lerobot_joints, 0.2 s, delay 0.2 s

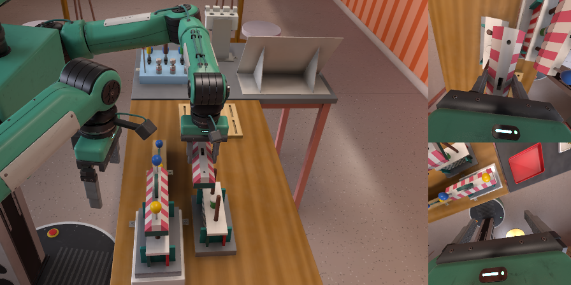R joints 132 62 -100 126 -58 101 -115, 392 -275 357, 0 0 -100, 0 -100 0, 110. L joints 102 11 -92 89 102 -91 -3, 560 -50 233, -1 0 -100, -99 -16 1, 51. Torso joints 593. Base. Camera 604 -783 890, -2 77 -63, 99 8 7
{"right_j1.pos": 132.4, "right_j2.pos": 62.4, "right_j3.pos": -99.8, "right_j4.pos": 126.5, "right_j5.pos": -57.7, "right_j6.pos": 100.8, "right_j7.pos": -114.5, "right_grip.pos": 100, "left_j1.pos": 101.9, "left_j2.pos": 11.2, "left_j3.pos": -91.9, "left_j4.pos": 88.7, "left_j5.pos": 101.9, "left_j6.pos": -91.0, "left_j7.pos": -3.4, "left_grip.pos": 46, "t1.pos": 593.4, "forward.pos": 0.0, "left.pos": 0.0, "turn_left.pos": 0.0}

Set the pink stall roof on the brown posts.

{"right_j1.pos": 132.4, "right_j2.pos": 62.3, "right_j3.pos": -99.8, "right_j4.pos": 126.5, "right_j5.pos": -57.7, "right_j6.pos": 100.7, "right_j7.pos": -114.4, "right_grip.pos": 100, "left_j1.pos": 100.2, "left_j2.pos": 8.3, "left_j3.pos": -93.0, "left_j4.pos": 87.5, "left_j5.pos": 100.4, "left_j6.pos": -89.3, "left_j7.pos": -1.4, "left_grip.pos": 37, "t1.pos": 593.9, "forward.pos": -0.1, "left.pos": -0.1, "turn_left.pos": 0.0}
